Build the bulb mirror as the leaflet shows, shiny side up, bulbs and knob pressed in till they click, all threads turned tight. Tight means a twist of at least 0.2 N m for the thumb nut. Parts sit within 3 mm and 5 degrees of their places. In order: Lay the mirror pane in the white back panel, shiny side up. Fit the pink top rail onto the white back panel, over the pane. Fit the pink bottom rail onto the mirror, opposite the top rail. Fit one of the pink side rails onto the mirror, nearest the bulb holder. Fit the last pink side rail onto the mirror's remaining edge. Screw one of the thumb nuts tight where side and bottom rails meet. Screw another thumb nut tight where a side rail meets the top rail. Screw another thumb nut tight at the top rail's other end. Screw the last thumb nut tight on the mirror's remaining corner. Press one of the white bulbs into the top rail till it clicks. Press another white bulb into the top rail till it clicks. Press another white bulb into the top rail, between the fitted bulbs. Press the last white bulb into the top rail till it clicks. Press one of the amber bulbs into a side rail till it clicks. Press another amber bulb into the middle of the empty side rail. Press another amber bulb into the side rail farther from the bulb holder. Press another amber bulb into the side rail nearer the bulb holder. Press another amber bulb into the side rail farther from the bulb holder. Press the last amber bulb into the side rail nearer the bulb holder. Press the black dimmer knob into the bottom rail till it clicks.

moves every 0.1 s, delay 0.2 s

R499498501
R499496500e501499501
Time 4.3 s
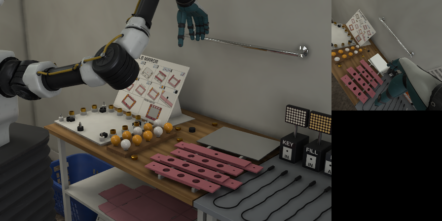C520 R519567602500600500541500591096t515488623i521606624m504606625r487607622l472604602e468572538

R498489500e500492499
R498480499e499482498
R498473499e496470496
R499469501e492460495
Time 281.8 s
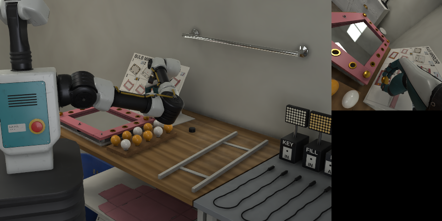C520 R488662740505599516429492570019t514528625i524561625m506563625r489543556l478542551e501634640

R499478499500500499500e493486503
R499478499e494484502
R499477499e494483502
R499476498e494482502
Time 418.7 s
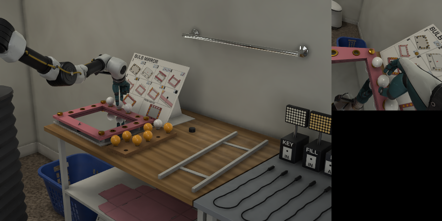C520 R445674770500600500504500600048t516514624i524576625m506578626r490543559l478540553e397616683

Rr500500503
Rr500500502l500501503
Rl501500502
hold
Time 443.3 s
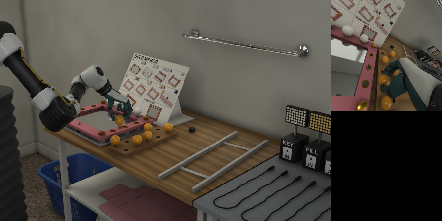C520 R451666697500600499590500543028t515524624i524565625m506568625r490542556l478542551e410630608

R452499550500470500500
R452500549500470500500
R451499550500470501500t503531489i497485495m500484493
R452499549500470501500t503529491i497486496m500484494
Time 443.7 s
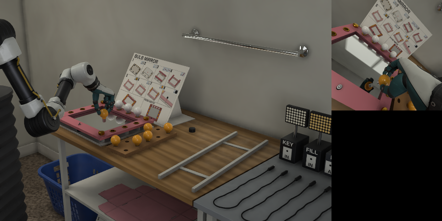C520 R431666717501600499565500576028t515524624i524565625m506568625r489543556l478542551e391644626

R452499549501470500500t503533488i497484495m499483493
R452499549501470500500t504536486i497482494m499481492
R451499550500470500500t504535486i498483494
R451498550500470500500t504536485
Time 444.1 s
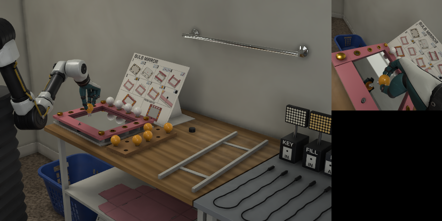C520 R409667739500600499524501597027t514524624i523565625m506568625r489543556l478542551e372646650

R455500544500472500500t505538484i498482493m499480491
R463502537501477500500
R474505525501484500500m499479490
R485506514501491501500
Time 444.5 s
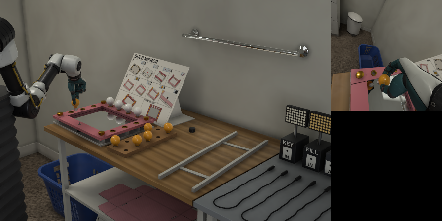C520 R393667756501600499489501599027t514525624i524565625m506568626r489543556l478542551e364642664

R494505504
R498502500500499500500t504530489i497486495m499482492r500501499l500500499
Rt504526491i497488496m499484493
hold
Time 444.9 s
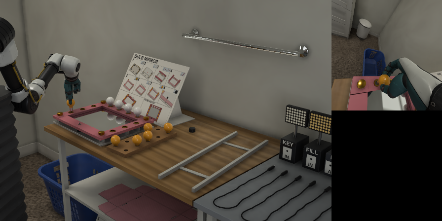C520 R388670761500600500478500597027t514525624i525565625m507568626r489543556l478542551e362639670

R499498500
hold
hold
hold
hold
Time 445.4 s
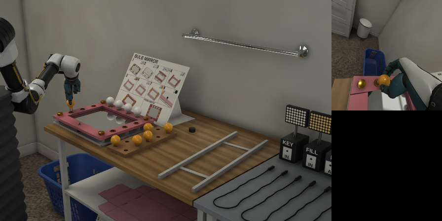C520 R388670761500600499477501597027t515524624i524565625m507568625r490543555l478542550e362639670

hold
hold
R499498498
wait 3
R497503499
R496506498
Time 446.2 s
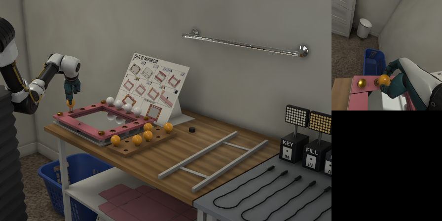C520 R388670761500600499477501597027t515524624i524565625m507568625r490543555l478542550e362639669

R496505498
hold
hold
hold
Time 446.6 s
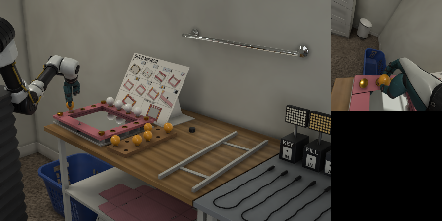C520 R387672761500600499477501597027t515524624i524565625m507568625r490543555l478542550e361640669

R499503500
R498508500
R498510500
R499509499
R499509499t504529490
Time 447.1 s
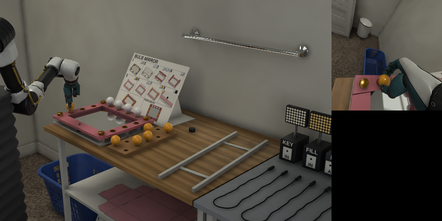C520 R387674761500600499477501597027t515524624i524565625m507568625r490543555l478542550e361640668

R499512499t505534488i498486495m498483492
R499512499t505537486i498484495m498481492
R499510499t504539485i497482494m499481492
R499502499
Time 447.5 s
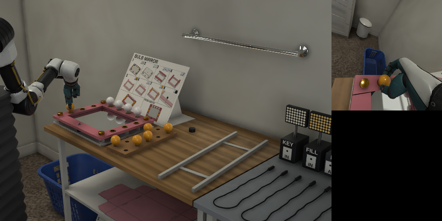C520 R387675761501600500477500597027t515523624i524564625m506567625r490543555l478542550e361640668

R499495499
R499494499
hold
hold
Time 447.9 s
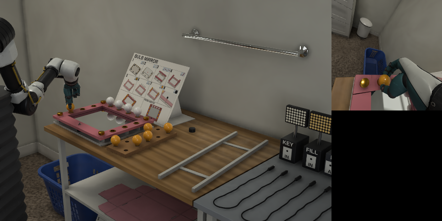C520 R387675761500600499477501597027t515525624i524565625m506568625r490543555l478542550e361640668

Rt503529490i498486495m499484493
Rt501510498i499495499m500494498
Rt500498500i500501500m500501500
Rt500496500i500503500m501503500
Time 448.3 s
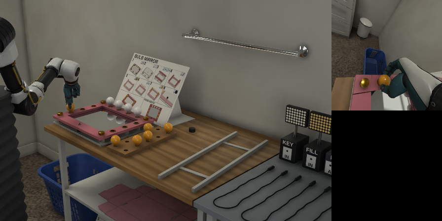C520 R387674761500600499477501597027t515525624i524565625m506568626r490543555l478542550e361640668

Rt500495500i500506500m500506500
R499500500500500500500t500489500i500513500m500512500r500498504l501498502
Rt500492500i500511500m500508500r500499503l501498505
R499499499t500495500i500507500r500498507
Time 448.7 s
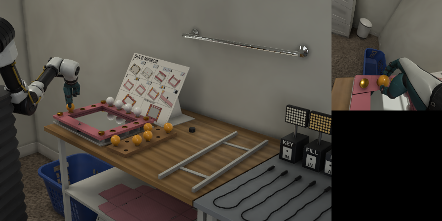C520 R387673761500600499477501597035t515520624i524569625m506572626r490543555l478542550e361640668

Rr500499503l501499506
Rt500501500r501497504
Rr500498503l500500504
Rr500499503l500500502
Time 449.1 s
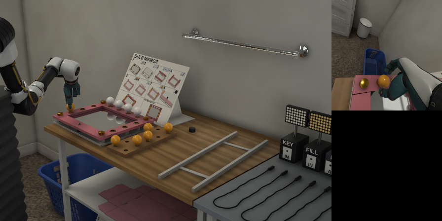C520 R387674761500600500477500597050t515514624i524578625m506579626r490541561l479539557e361640668

hold
Rr500501501
Rr500501501
Rr500501501
R499495499
R499489499r500500501
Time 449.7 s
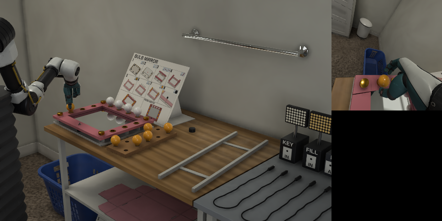C520 R387674761500600499477501597049t515515624i524578625m506579626r490540565l478539559e361640668

R505482491500497500500
R515477477500492500500
R527480460500487500500
R535488449500483500500
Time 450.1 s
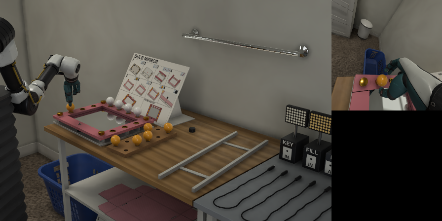C520 R390668757501600500473501596049t515515624i524578625m506579626r490540566l478539559e365640667

R540496443500480500500
R541499441500479500500
R541499440500479501500
R539499441499479501500
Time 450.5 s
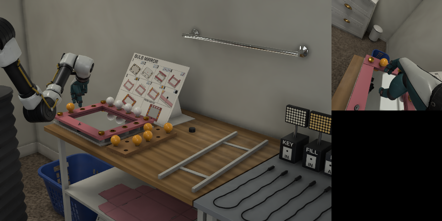C520 R403666739501600500453500588049t515515624i524578625m506579626r490540566l478539559e382643654

R540499441499479501500
R540499441500479501500
R541498441500480501500
R542498440500480501500
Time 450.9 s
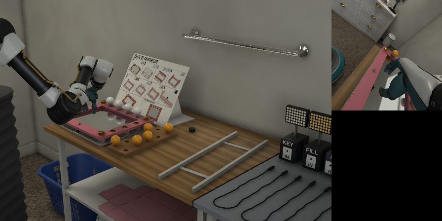C520 R422666713501600500427500568049t515515624i524578625m506579626r490540566l478539559e417627624

R542498441500480501500
R541499442500480501500
R538500446500481500500
R533502454500484500500
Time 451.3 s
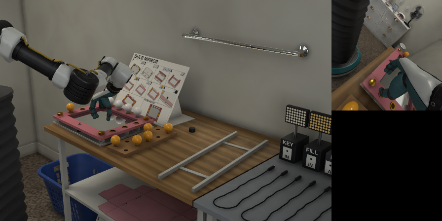C520 R437666692500600501413500549049t515515624i524578625m506579626r490540566l478539559e430607611

R523504467499489500500
R512506481499493500500
R503506492
R500503498
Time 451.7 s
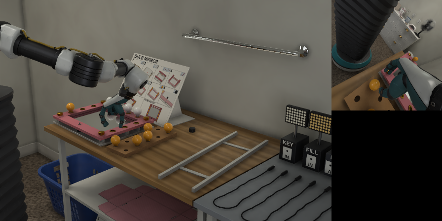C520 R449667676500600501405500531049t515515624i524578625m506579626r490540566l478539559e436592607

hold
hold
hold
hold
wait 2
